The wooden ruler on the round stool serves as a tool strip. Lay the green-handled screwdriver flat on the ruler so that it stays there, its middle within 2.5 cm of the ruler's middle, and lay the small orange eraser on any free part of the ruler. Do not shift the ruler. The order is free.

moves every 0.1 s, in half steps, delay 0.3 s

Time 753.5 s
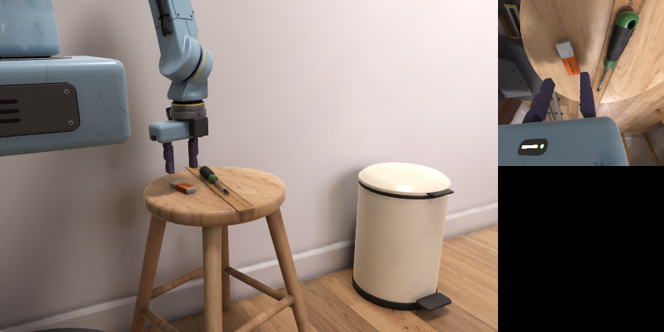C516 R472559450500600500574500568043e451430456

hold
R502506499
R502516499
R500526500
R498532501
R498530501
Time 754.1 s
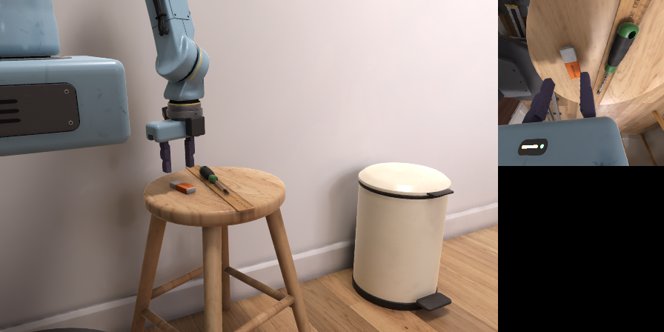C516 R471560450500600500573500569043e450430456

R500528500
R500522500
R497514497500500500460
R496508495500500500460
R496504495500500500460
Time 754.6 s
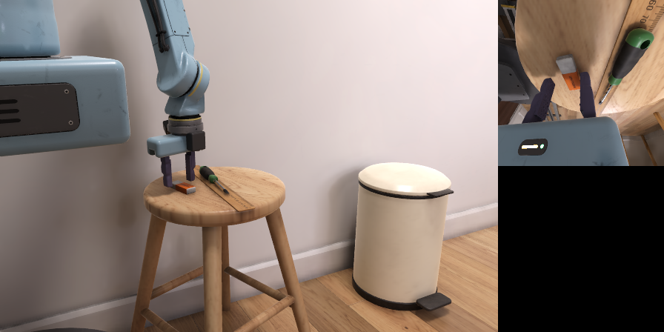C516 R471568450500600500573500569043e448439459

hold
hold
R500498500
R500488500
R502476499500502500500
